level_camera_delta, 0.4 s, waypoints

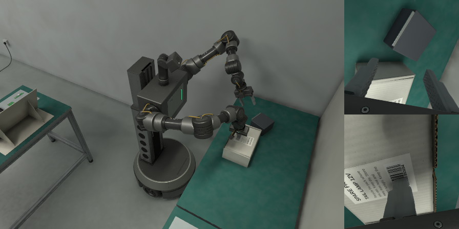R 394 1238 1020, 19 95 26, -87 4 49, 0. L 480 1145 1218, 44 86 -25, 75 -51 -42, 70. Base. Camera 2097, -2 71 70, 100 3 0

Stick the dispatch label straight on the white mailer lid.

R498476499500500501502 L500500500 B500500500
